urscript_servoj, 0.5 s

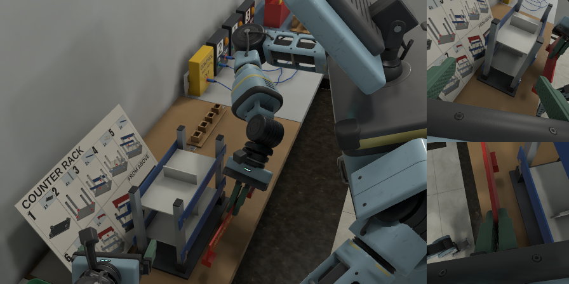R joints 105 28 -110 132 -143 51 48, 353 28 139, 30 58 -76, 94 -31 14, 5. L joints 63 32 -6 76 -80 101 -64, 551 266 264, 5 -91 -40, -100 -5 -1, 110. Torso joints 466. Base. Camera 294 826 986, 10 -78 -62, -99 -13 -1
servoj([1.8360, 0.4937, -1.9117, 2.3085, -2.4944, 0.8885, 0.8459]) # right
rq_move(244) # right
servoj([1.0964, 0.5622, -0.1058, 1.3260, -1.3957, 1.7628, -1.1088]) # left
rq_move(0) # left
set_torso([0.466])
set_base([0.000, 0.000, 0.0000])

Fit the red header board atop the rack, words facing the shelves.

servoj([2.1423, 0.5435, -1.7702, 2.3257, -2.0095, 0.8563, 0.6923]) # right
rq_move(254) # right
